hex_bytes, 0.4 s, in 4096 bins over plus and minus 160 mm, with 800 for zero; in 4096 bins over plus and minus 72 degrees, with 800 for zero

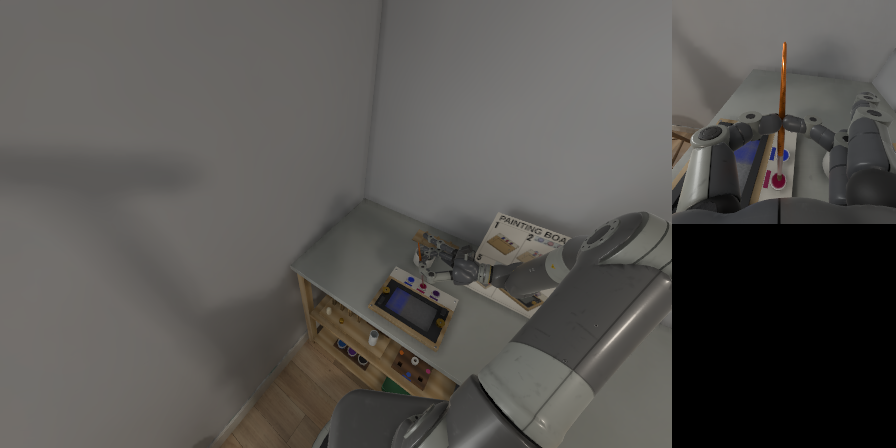R 296 660 525, -84 27 47, 49 0 87, 0, tips 0 -15 158, 30 101 174, 0 8 160, -30 95 176. Base. Camera 807, 0 68 73, 100 0 0

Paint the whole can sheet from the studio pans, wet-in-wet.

7FA7C8801800800800FFF800800800800800800800800800800800800800800800
